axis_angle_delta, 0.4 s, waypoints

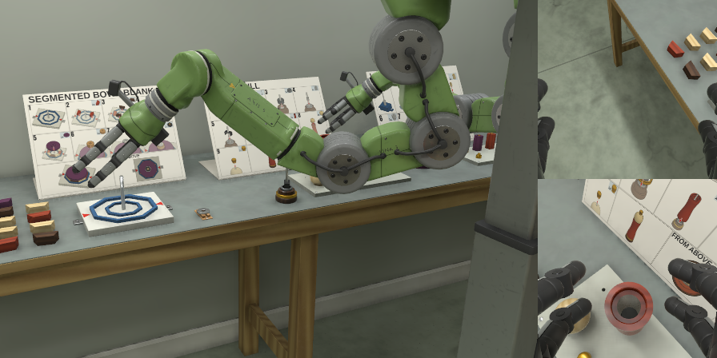R 692 -148 167, 55 50 -67, 67 -74 0, 67, tips 18 -42 147, 18 42 146, -18 41 146, -18 -41 147. L 406 636 255, 43 61 -67, 82 -58 0, 126, tips 18 74 147, 18 -74 147, -18 -74 147, -18 74 147. Base. Camera -634 949 603, 78 -52 -34, -55 -83 2

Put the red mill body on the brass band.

right position: 0.5 0.5 -3.7; rotation: -0.98 0.22 -0.01 0.5; gripper: 6.7; thumb: 0.0 0.0 0.0; index: 0.0 0.0 0.0; middle: 0.0 0.0 0.0; ring: 0.0 0.0 0.0
left position: 0.0 0.0 0.0; thumb: 0.0 0.0 0.0; index: 0.0 0.0 0.0; middle: 0.0 0.0 0.0; ring: 0.0 0.0 0.0
